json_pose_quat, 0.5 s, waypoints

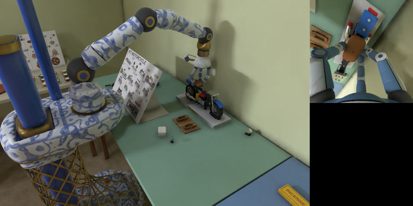R 659 -52 146, -1 -2 -100, 100 -5 -1, 25, tips 0 -48 146, 6 2 146, -7 3 146. Base. Camera -49 -832 674, 40 74 -54, 87 -49 -3
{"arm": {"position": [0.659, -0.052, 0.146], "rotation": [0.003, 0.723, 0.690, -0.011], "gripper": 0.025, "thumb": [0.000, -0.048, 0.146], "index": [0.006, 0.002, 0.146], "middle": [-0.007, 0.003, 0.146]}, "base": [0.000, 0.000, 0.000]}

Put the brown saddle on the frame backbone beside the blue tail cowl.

{"arm": {"position": [0.659, -0.051, 0.145], "rotation": [0.003, 0.723, 0.691, -0.011], "gripper": 0.010, "thumb": [0.000, -0.032, 0.144], "index": [-0.001, -0.007, 0.140], "middle": [0.002, -0.009, 0.139]}}
